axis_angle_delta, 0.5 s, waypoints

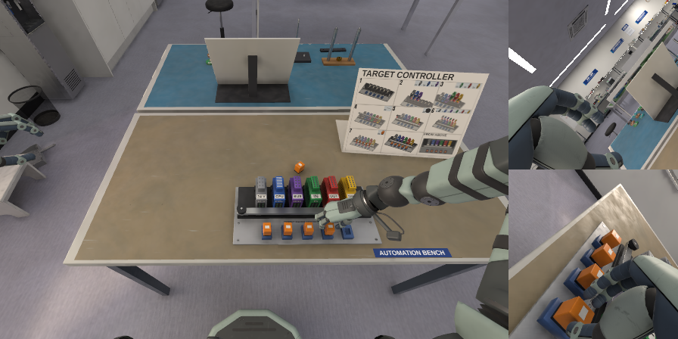R 390 -215 884, 0 2 -100, 4 100 2, 28, tips 11 17 104, 15 58 105, 0 59 105, -8 36 49. L 425 418 1182, 61 -22 -76, -71 27 -65, 34, tips 13 -16 104, 20 -63 105, 5 -63 105, -8 -34 55. Base. Head 0 53. Camera 129 0 1493, 61 0 -80, 0 -100 0

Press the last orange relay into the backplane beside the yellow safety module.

right position: 6.2 1.3 7.5; rotation: -0.01 0.01 -1.00 11.3; gripper: 3.9; thumb: 0.2 -0.5 0.0; index: 0.6 0.8 0.0; middle: 0.5 0.8 0.0; ring: 0.0 -0.2 0.6
left position: -0.1 0.1 0.0; rotation: -0.85 -0.53 0.08 0.1; gripper: 3.5; thumb: 0.0 0.0 0.0; index: 0.1 0.0 0.0; middle: 0.0 0.0 0.0; ring: 0.0 0.0 0.0
base: 0.0 0.0 0.0
